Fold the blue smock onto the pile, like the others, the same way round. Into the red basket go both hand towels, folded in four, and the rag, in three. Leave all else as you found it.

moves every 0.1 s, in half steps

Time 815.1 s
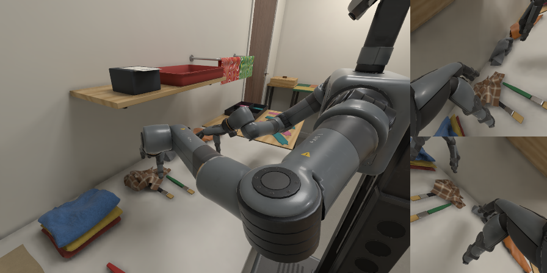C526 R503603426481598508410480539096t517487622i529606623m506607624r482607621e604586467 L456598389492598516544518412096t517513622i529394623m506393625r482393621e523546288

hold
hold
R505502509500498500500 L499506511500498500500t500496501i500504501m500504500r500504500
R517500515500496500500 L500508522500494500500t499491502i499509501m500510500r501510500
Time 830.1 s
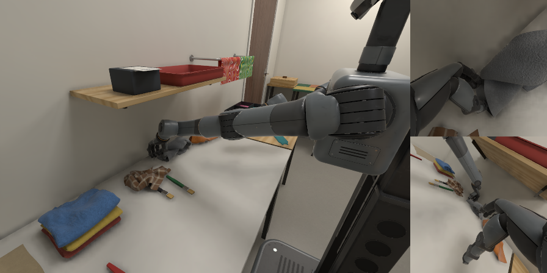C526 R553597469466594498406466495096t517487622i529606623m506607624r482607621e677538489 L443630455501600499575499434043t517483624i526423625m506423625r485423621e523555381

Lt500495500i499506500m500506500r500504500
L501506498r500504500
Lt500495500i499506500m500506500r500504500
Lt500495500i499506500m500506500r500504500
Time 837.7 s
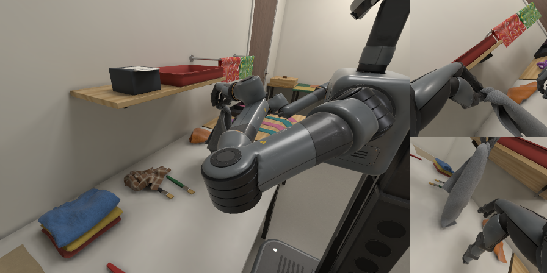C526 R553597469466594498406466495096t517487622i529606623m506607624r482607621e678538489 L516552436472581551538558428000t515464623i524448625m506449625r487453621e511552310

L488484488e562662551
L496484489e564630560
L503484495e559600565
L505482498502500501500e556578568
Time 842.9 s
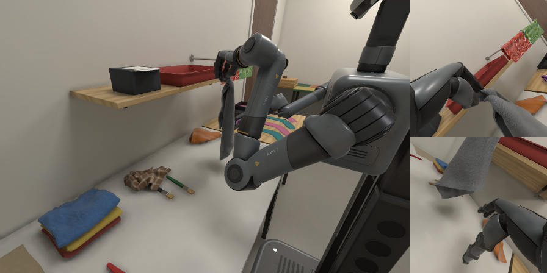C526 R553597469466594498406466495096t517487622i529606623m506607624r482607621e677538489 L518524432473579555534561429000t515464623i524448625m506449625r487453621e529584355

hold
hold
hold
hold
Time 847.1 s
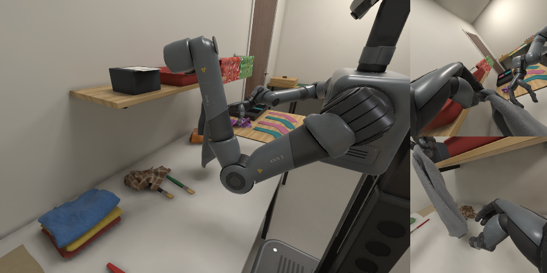C526 R530577447470564429406496535041t517518623i526575625m506575624r485576621e655550497 L501528422518579559477561425000t515464623i524449625m506450625r487453621e525580352

R484488488483504498500 L487502494500516500500
R489492490487504498500 L492500494500510500500e488490492
R495496493 L496500496500504500500e492494489
R499498497 L499500497500502500500e496498494
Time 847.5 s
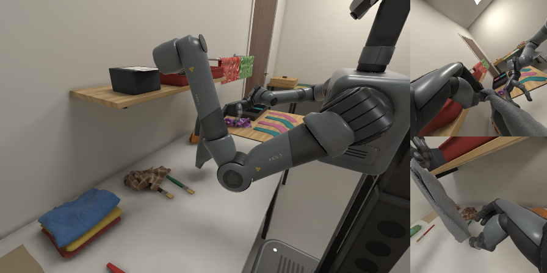C526 R528575444469557424407501538041t517518623i526575625m506575624r485576621e653554497 L499529421523579557471561427000t515464623i524449625m506450625r487453621e522578351

hold
hold
hold
hold
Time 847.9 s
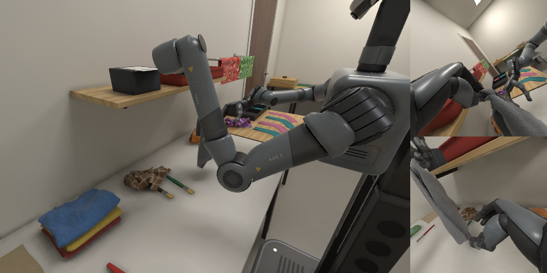C526 R528575444469558424407500538041t517518623i526575625m506575624r485576621e653554497 L499529421523579557470561427000t515464623i524449625m506450625r487453621e522578351

hold
hold
hold
hold
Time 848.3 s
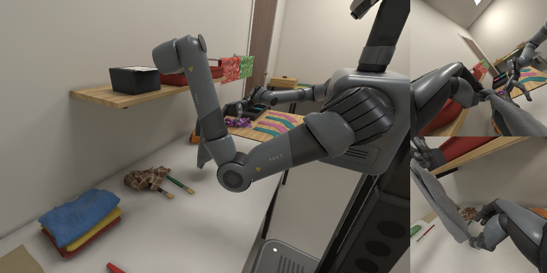C526 R528575444469558424407500538041t517518623i526575625m506575624r485576621e653554497 L499529421523579557470561427000t515464623i524449625m506450625r487453621e522578351

hold
hold
hold
hold
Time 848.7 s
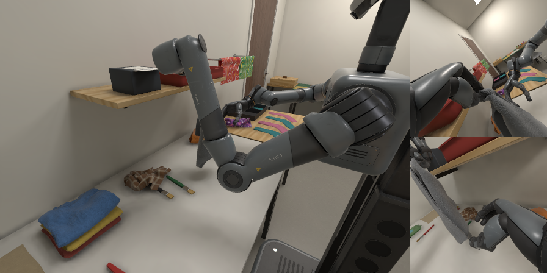C526 R528575444469558424407500538041t517518623i526575625m506575624r485576621e653554497 L499529421523579557470561427000t515464623i524449625m506450625r487453621e522578351

hold
hold
hold
hold
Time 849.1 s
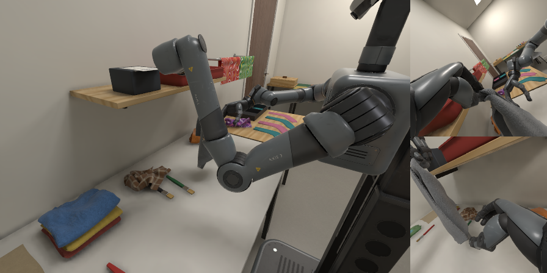C526 R528575444469558424407500538041t517518623i526575625m506575624r485576621e653554497 L499529421523579557470561427000t515464623i524449625m506450625r487453621e522578351

hold
hold
hold
hold
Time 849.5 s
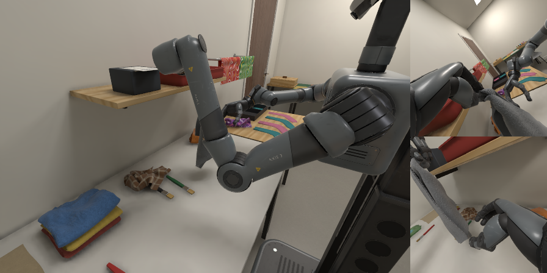C526 R528575444469558424407500538041t517518623i526575625m506575624r485576621e653554497 L499529421523579557470561427000t515464623i524449625m506450625r487453621e522578351

hold
hold
hold
hold
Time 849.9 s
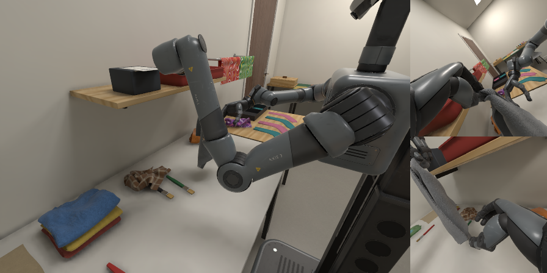C526 R528575444469558424407500538041t517518623i526575625m506575624r485576621e653554497 L499529421523579557470561427000t515464623i524449625m506450625r487453621e522578351

hold
hold
hold
hold
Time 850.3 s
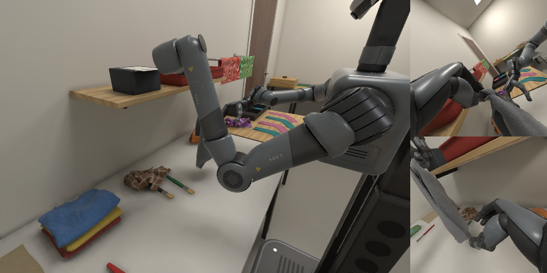C526 R528575444469558424407500538041t517518623i526575625m506575624r485576621e653554497 L499529421523579557470561427000t515464623i524449625m506450625r487453621e522578351

hold
hold
hold
hold
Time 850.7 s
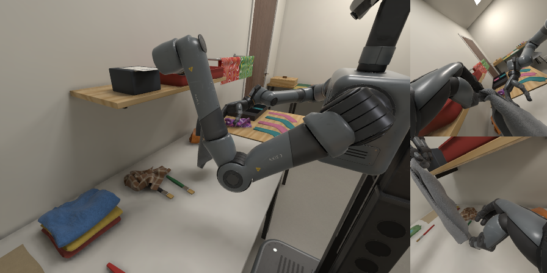C526 R528575444469558424407500538041t517518623i526575625m506575624r485576621e653554497 L499529421523579557470561427000t515464623i524449625m506450625r487453621e522578351

hold
hold
hold
hold
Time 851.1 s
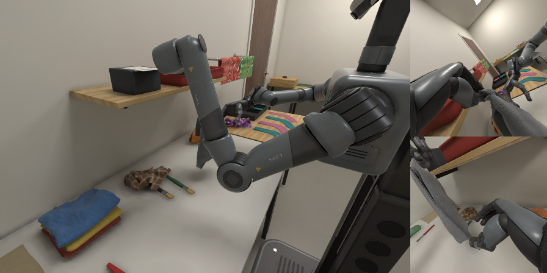C526 R528575444469558424407500538041t517518623i526575625m506575624r485576621e653554497 L499529421523579557470561427000t515464623i524449625m506450625r487453621e522578351

hold
hold
hold
hold
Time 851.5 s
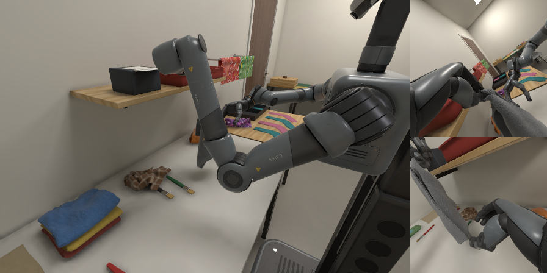C526 R528575444469558424407500538041t517518623i526575625m506575624r485576621e653554497 L499529421523579557470561427000t515464623i524449625m506450625r487453621e522578351

hold
hold
hold
hold
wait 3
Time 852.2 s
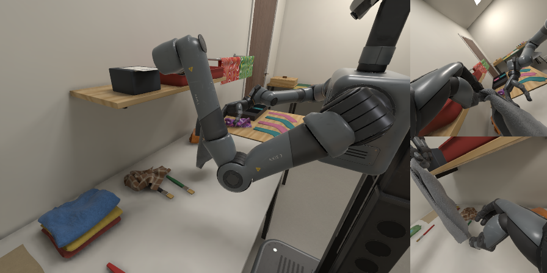C526 R528575444469558424407500538041t517518623i526575625m506575624r485576621e653554497 L499529421523579557470561427000t515464623i524449625m506449625r487453621e522578351

R499502493
R497506487500498500500
R496510480
R494512475500498500500
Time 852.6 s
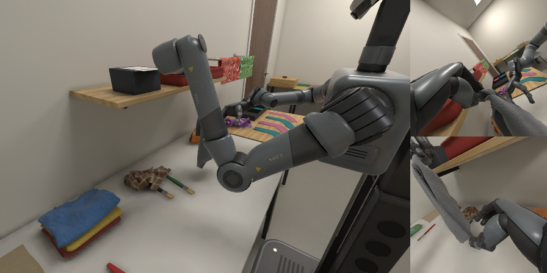C526 R527577441470558424407500537041t517518623i526575625m506575624r485576621e652556496 L499529421523579557470561427000t515464623i524449625m506449625r487453621e522578351

R494516472500496500500
R494516472
R493516474499498502500
R493516474
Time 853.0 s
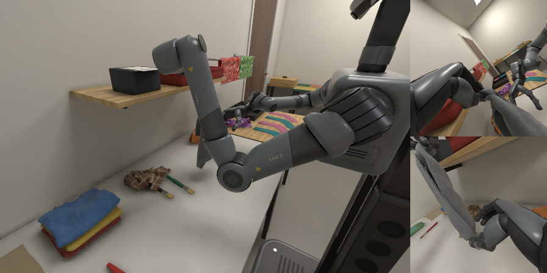C526 R526580435471557423406500535041t517518623i526575625m506575624r485576621e648563494 L499529421523579557470561427000t515464623i524449625m506449625r487453621e522578351

R493518474500498500500
R493518474
R490516475
R492516476
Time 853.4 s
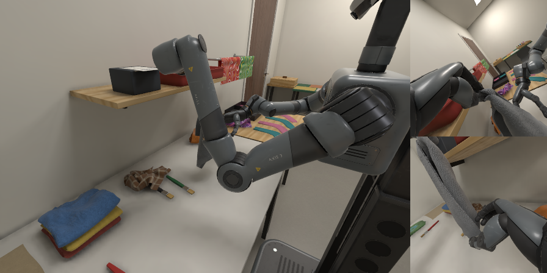C526 R524584430472557423406500534041t517518623i526575625m506575624r485576621e645569491 L499529421523579557470561427000t515464623i524449625m506449625r487453621e522578351

R494514481
R495512487
R497506492
hold
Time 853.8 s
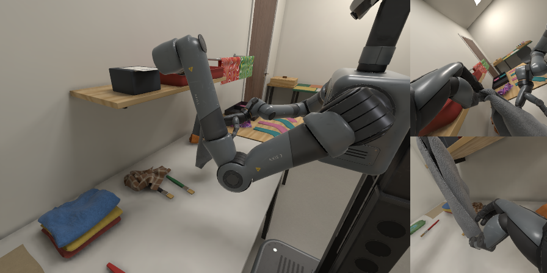C526 R523586427472557423406500534041t517518623i526575625m506575624r485576621e643573489 L499529421523579557470561427000t515464623i524449625m506449625r487453621e522578350

hold
hold
Rr500499500
Rt500505500i500495500m500496500r501494500
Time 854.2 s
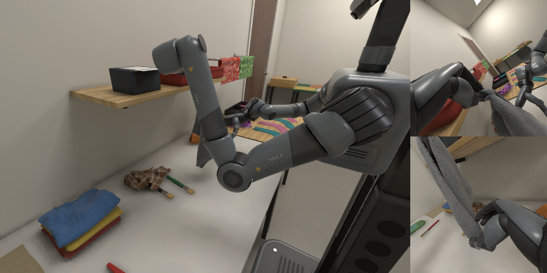C526 R523586427472557423406500534040t517518623i526575625m506575624r485575621e643573489 L499529421523579557470561427000t515464623i524449625m506449625r487453621e522578351

hold
Ri500495500m500496500r501494500
Rt500504500i500495500m500496500r501494500
Ri500495500m500496500r501494500
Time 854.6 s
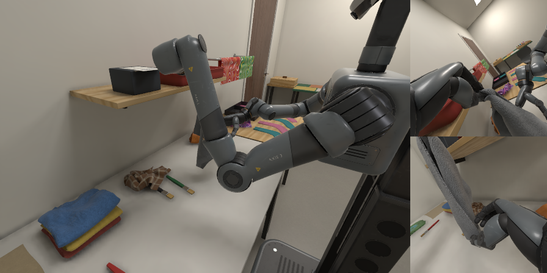C526 R523586427472557423406500534029t517524623i525568625m506570624r486567621e643573489 L499529421523579557470561427000t515464623i524449625m506449625r487453621e522578351

Rt500504500i500495500m500496500r501494500
Rt500504500i500495500m500496500r501494500
Rt500504500i500495500m500496500r501494500
Rt500504500i500495500m500496500r501494500
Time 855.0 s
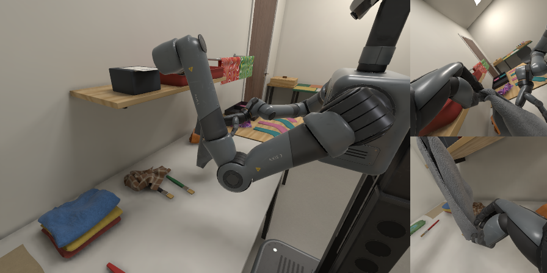C526 R523586427472557423406500534019t517528624i525562625m506565624r486559621e643573489 L499529421523579557470561427000t515464623i524449625m506449625r487453621e522578351

Rt500504500i500495500m500496500r501494499
Rt500504500i500495500m500496500r501494499
Rt500504500i500495500m500496500r501494500
Rt500505500i499495500m500496500
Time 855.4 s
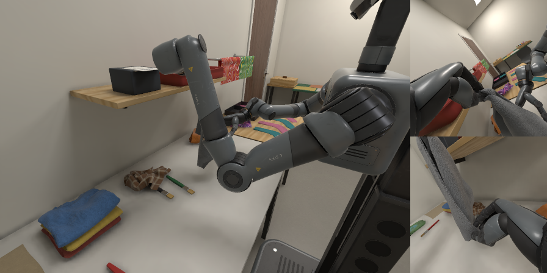C526 R523586427472557423406500534009t517533624i524556625m506560624r487552621e643573489 L499529421523579557470561427000t515464623i524449625m506449625r487453621e522578351

Rt500505500i499494500m500496500r500495500
Rt500505500i499494500m500496500
Rt500505500i499493499m500496500
Rt500506499m500496500
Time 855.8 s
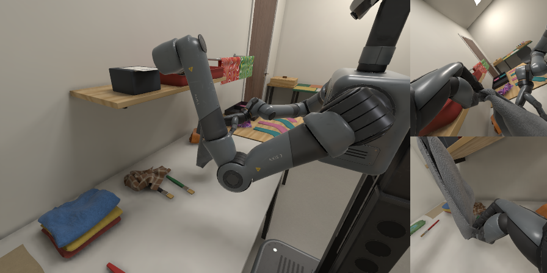C526 R523586427472557423406500534002t517535624i524552626m506556624r487548621e643573489 L499529421523579557470561427000t515464623i524449625m506449625r487453621e522578351

Rt500508499m500495500r500499500
Rt500503499i500497499m500495500
Rm500494500
Rt500505499m500496499
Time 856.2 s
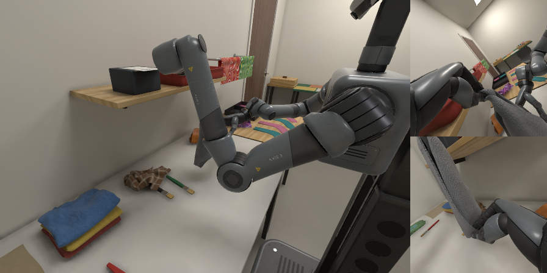C526 R523586427472557423406500534001t517534625i524551625m506551626r487547621e643573489 L499529421523579557470561427000t515464623i524449625m506449625r487453621e522578351

Rt502523493i499488496m500495497
Rt505538483i498480490m500492494
Rt507546474i498473486m500488492
hold
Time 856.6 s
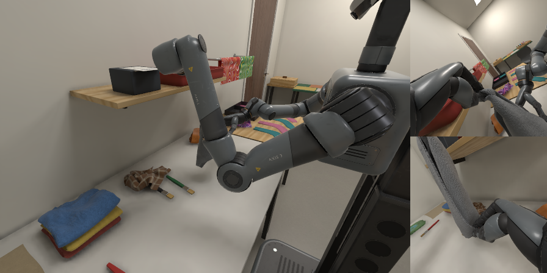C526 R523586427472557423406500534000t517538624i524552625m506550624r487547621e643573489 L499529421523579557470561427000t515464623i524449625m506449625r487453621e522578351

Rt507544475m500489494
hold
hold
hold
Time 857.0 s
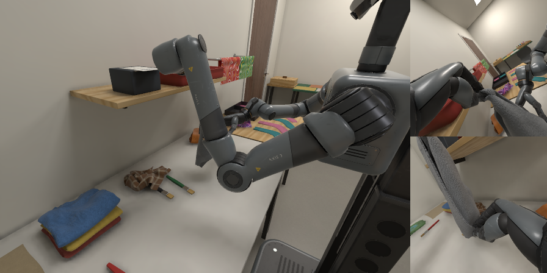C526 R523586427472557423406500534000t517538624i524552625m506550624r487547621e643573489 L499529421523579557470561427000t515464623i524449625m506449625r487453621e522578351

hold
hold
hold
hold
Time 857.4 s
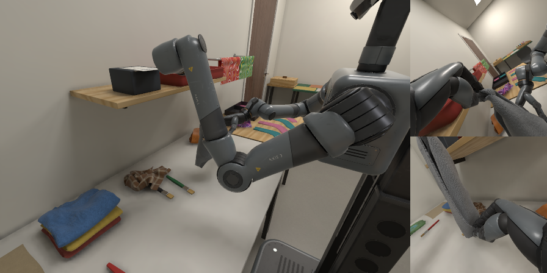C526 R523586427472557423406500534000t517538624i524552625m506550624r487547621e643573489 L499529421523579557470561427000t515464623i524449625m506449625r487453621e522578351

hold
hold
hold
hold
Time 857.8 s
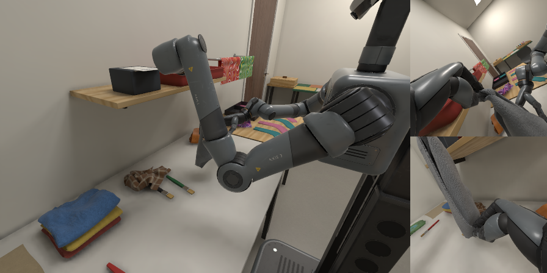C526 R523586427472557423406500534000t517538624i524552625m506550624r487547621e643573489 L499529421523579557470561427000t515464623i524449625m506449625r487453621e522578351

hold
hold
hold
hold
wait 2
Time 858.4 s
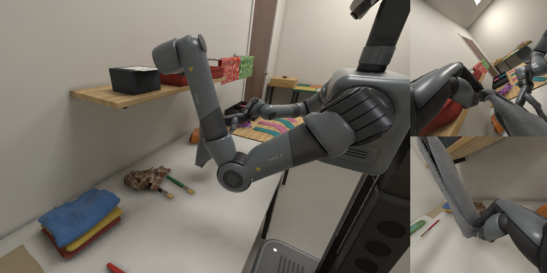C526 R523586427472557423406500534000t517538624i524552625m506550624r487547621e643573489 L499529421523579557470561427000t515464623i524449625m506449625r487453621e522578351

hold
hold
hold
hold
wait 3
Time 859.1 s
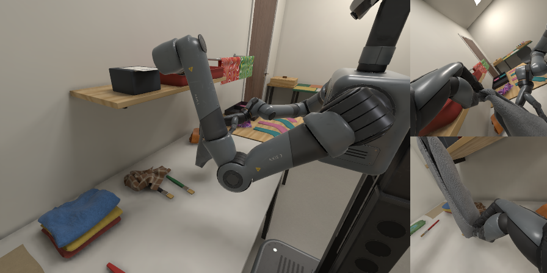C526 R523586427472557423406500534000t517538624i524552625m506550624r487547621e643573489 L499529421523579557470561427000t515464623i524449625m506449625r487453621e522578351

hold
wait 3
B496500500
B483500500
B467500500
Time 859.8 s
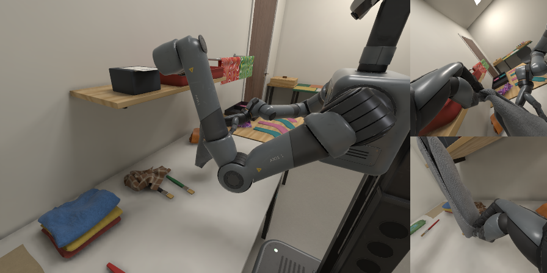C526 R524587426473557423406501534000t517538624i524552625m506550624r487547621e646573488 L500529420524579557471561427000t515464623i524449625m506449625r487453621e525578349

B456500500
B453500501
B458500501
B471500500
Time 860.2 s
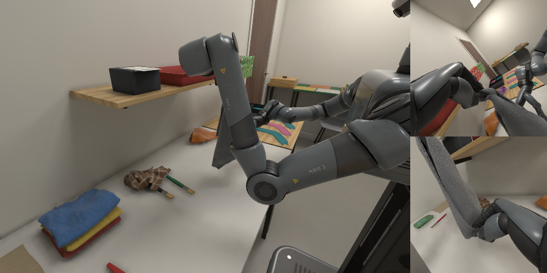C526 R542586415472558423406500534000t517538624i524552625m506550624r487547621e662573478 L519528408523579557470561427000t515464623i524449625m506449625r487453621e541578339

B488500500
hold
hold
hold
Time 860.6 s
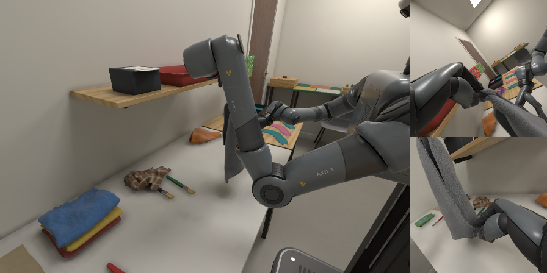C526 R543587414472557423406500534000t517538624i524552625m506550624r487547621e664573476 L520529408523579557471561427000t515464623i524449625m506449625r487453621e543578337

hold
hold
hold
hold
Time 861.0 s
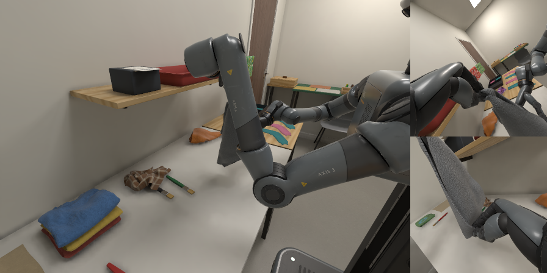C526 R544586414472557423406500534000t517538624i524552625m506550624r487547621e664573476 L521528407523579557470561427000t515464623i524449625m506449625r487453621e543578337

hold
hold
hold
R503496508504500500500 L500500500497496501500
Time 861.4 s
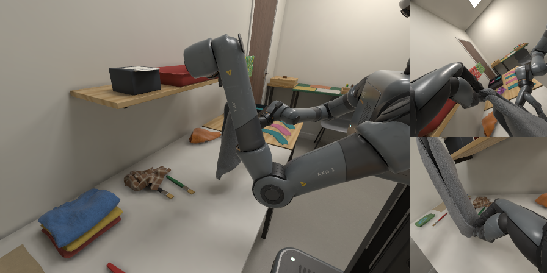C526 R544586414472557423406500534000t517538624i524552625m506550624r487547621e664573476 L520529407523579557470561427000t515464623i524449625m506449625r487453621e543578337

R505492521511500501500 L500500500496490500500
R509488531517502502500 L500502500493484501500
R513484537519502503500 L503504499490480502500
R514482540521502503500 L503506499490476502500
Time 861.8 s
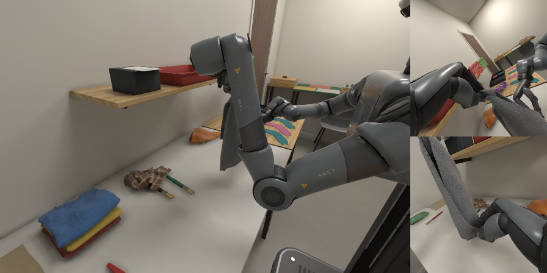C526 R545584420471565430406495535000t517538624i524552625m506550624r487547621e667568479 L520529407516582555478557421000t515464623i524449625m506449625r487453621e543579335

R512480539523502503500 L502504501490476502500
R509478540523502503500 L501506503490478502500
R509478540521502502500 L500508500490478502500
R511476537521502502500 L502510501490476502500
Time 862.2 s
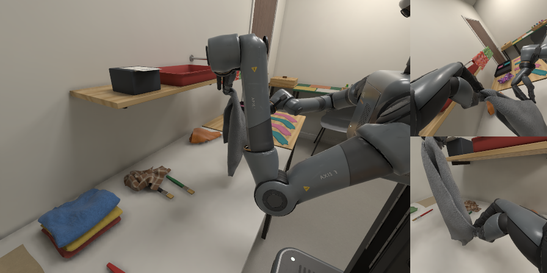C526 R548580429468575442407488535000t517538624i524552625m506550624r487547621e670560482 L520531408506586551492551414000t514464623i524449625m506450625r487453621e544580332

R511476537523502503500 L502508501490476502500
R509476536523502503500 L502508501490478502500
R509476536521502502500 L501510503490478502500
R507474535521502502500 L501512503489478499500
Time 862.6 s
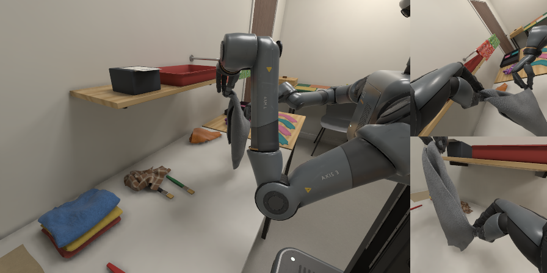C526 R550575438466583456408481534000t517538624i524552625m506550624r487547621e673553484 L520533408497589545507545411000t514464623i524449625m506449625r487453621e544580330

R507472535521500502500 L501512503490476497500
R507470535521500497500 L501514503490476497500e500500500
R507468535521500495500 L503514504490478497500
R506464534521500493500 L504516506490478497500
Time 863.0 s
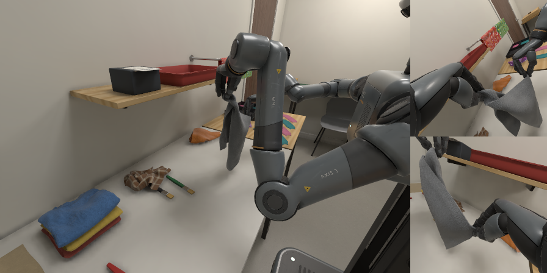C526 R551569446467589470408476531000t517538624i524552625m506550624r487547621e675543486 L520536408492592537523538411000t514464623i524449625m506449625r487453621e543580329

R506462534521498493500 L503516508490476497500
R506460534521498493500 L503518508490476497500
R506460534521500493500 L504520506491478496500
R505458531521500493500 L504520506491478496500
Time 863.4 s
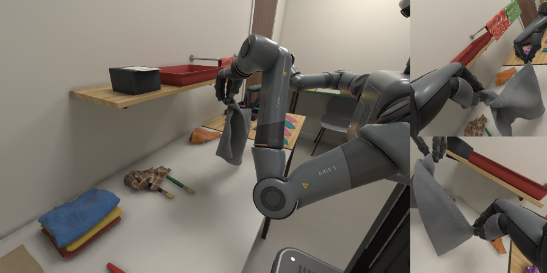C526 R553561454472595484406477526000t515541623i524552625m506547622r487547621e674533487 L520540410488595529540531414000t514464623i524449625m506449625r487453621e543579329

R503456530521500493500e496460503 L505522509490478497500
R503454530521498493500e493464501 L504522511490476497500
R503454530521498495500 L505522509490478497500
R502462523518500495500 L505518507492482498500
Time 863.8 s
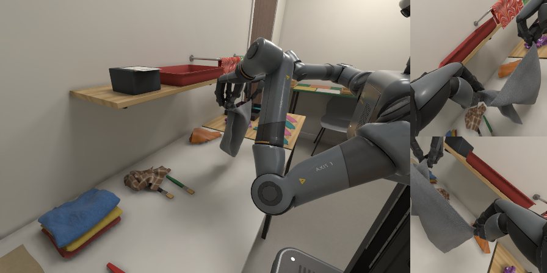C526 R554551461477597499405478522000t515541623i524552625m506547622r487547621e673526487 L521545411486597520555524420000t514464623i524449625m506449625r487453621e542578330

R501472516513500495500 L504514506495488497500
R501484507 L501508503496494498500
hold
R500500500
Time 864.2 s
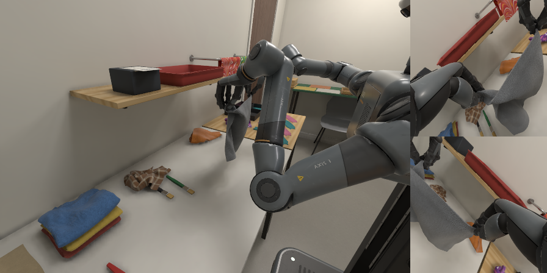C526 R554547463479598505405478520000t515542623i524552625m506547622r487547621e672525487 L521547412486598517559522423000t513464623i524449625m506449625r487453621e542578331

L502498501
hold
hold
hold
